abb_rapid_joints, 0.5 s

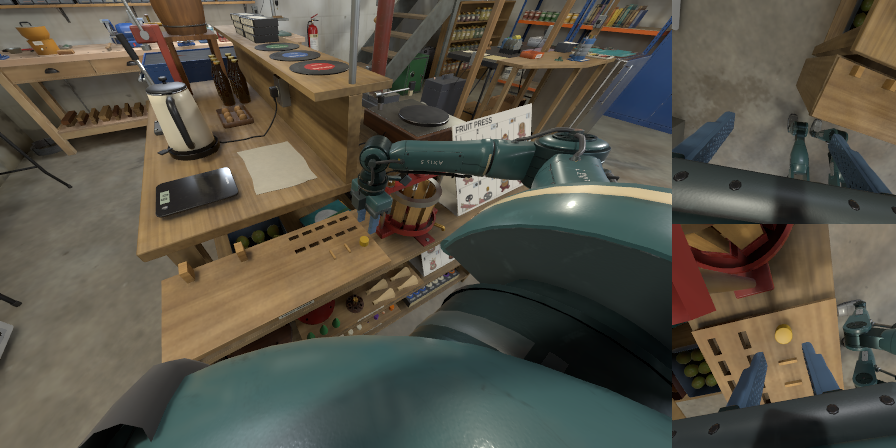R joints 65 74 -77 110 -100 82 -47, 398 -364 109, 0 0 -100, -99 12 0, 42. L joints 133 49 -116 80 -65 102 -152, 482 332 409, 0 0 -100, 0 -100 0, 110. Torso joints 368. Base. Head -35 46. Camera 95 -46 556, 56 -40 -72, -58 -82 0
T_ROB_R: MoveAbsJ [65.1,74.0,-77.1,109.8,-100.0,81.9,-47.5], vmax, fine, tool0;
T_ROB_R: g_MoveTo 42.2;
T_ROB_L: MoveAbsJ [132.8,48.9,-116.0,80.0,-64.8,102.3,-152.4], vmax, fine, tool0;
T_ROB_L: g_MoveTo 110.0;
Set_torso [367.9];
Set_base [0.0,0.0,0.0];
Set_head [-35.2,46.3];

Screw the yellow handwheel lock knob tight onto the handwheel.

T_ROB_R: MoveAbsJ [62.0,72.8,-79.4,107.8,-102.7,77.0,-47.6], vmax, fine, tool0;
Set_base [0.1,0.0,0.0];
